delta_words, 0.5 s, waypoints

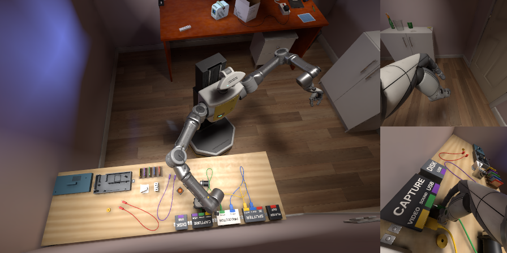R 30 1315 43, 9 98 -17, -100 10 -1, 0, tips 18 41 122, 21 62 124, 7 49 68, -11 46 61. L 880 1093 722, 16 82 -55, -96 0 -29, 16, tips 15 -28 134, 16 -74 136, 7 -47 80, -11 -43 71. Base. Camera 1335, -3 89 45, 100 3 0

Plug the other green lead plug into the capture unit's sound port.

R right 1 up 1 near 3 tipaway 0t506513495i501487494m500500501r500500500 L right 0 close 1t500500500i500501500m500500500r500500500 B500500500
